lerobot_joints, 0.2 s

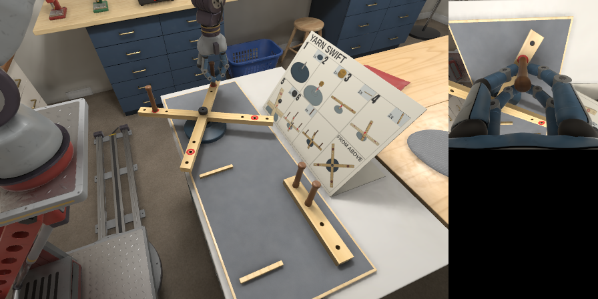R joints -28 45 99 0 35 27, 665 271 127, 0 0 -100, 100 1 0, 12, tips 19 -15 147, 18 14 147, -18 6 144, -18 -8 145. Torso joints 591. Base. Camera 448 -479 608, 20 63 -75, 94 -35 -4
{"j1.pos": -27.7, "j2.pos": 45.3, "j3.pos": 99.3, "j4.pos": 0.4, "j5.pos": 35.4, "j6.pos": 26.9, "grip.pos": 10, "thumb_x.pos": 18.8, "thumb_y.pos": -14.5, "thumb_z.pos": 146.6, "index_x.pos": 18.4, "index_y.pos": 14.0, "index_z.pos": 147.1, "middle_x.pos": -18.4, "middle_y.pos": 5.6, "middle_z.pos": 144.2, "ring_x.pos": -18.4, "ring_y.pos": -8.0, "ring_z.pos": 144.6, "t1.pos": 590.6, "forward.pos": 0.0, "left.pos": 0.0, "turn_left.pos": 0.0}

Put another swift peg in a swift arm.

{"j1.pos": -27.7, "j2.pos": 45.2, "j3.pos": 99.3, "j4.pos": 0.3, "j5.pos": 35.5, "j6.pos": 27.0, "grip.pos": 10, "thumb_x.pos": 18.8, "thumb_y.pos": -14.5, "thumb_z.pos": 145.6, "index_x.pos": 18.4, "index_y.pos": 15.0, "index_z.pos": 146.1, "middle_x.pos": -18.4, "middle_y.pos": 6.6, "middle_z.pos": 143.2, "ring_x.pos": -18.4, "ring_y.pos": -9.0, "ring_z.pos": 143.6, "t1.pos": 590.6, "forward.pos": 0.0, "left.pos": 0.1, "turn_left.pos": 0.0}
